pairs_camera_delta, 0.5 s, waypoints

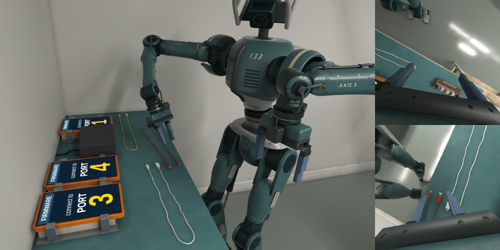R -82 61 1159, 35 93 9, -61 30 -73, 43. L 225 100 700, -4 91 41, 57 36 -74, 110. Base. Camera 666, 4 -91 -41

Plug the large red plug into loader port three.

R: position x=-21 y=+30 z=+64 rotation rx=-9.2 ry=+26.9 rz=+4.3 grip=-13 | L: position x=+0 y=+0 z=+0 rotation rx=+0.0 ry=+0.0 rz=-0.1 | base forward=+0 left=+0 turn_left=+0.0
